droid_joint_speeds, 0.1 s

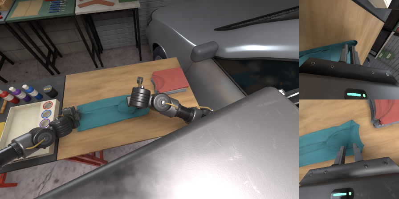R joints 15 15 -45 118 -9 -102 -114, 458 -125 129, 46 -10 -88, -21 -98 0, 24. L joints 48 37 -96 87 0 -42 -4, 595 217 27, 69 -15 -71, 69 -15 71, 9. Torso joints 875. Base. Head -25 60. Camera 111 -28 754, 45 -21 -87, -42 -91 0

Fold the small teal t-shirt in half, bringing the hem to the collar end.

[0.00, 0.00, 0.00, 0.00, 0.00, 0.00, 0.00, 0.78, 0.00, 0.00, 0.00, 0.00, 0.00, 0.00, 0.00, 0.83, 0.000, 0.000, 0.000, 0.00, 0.00, 0.00]
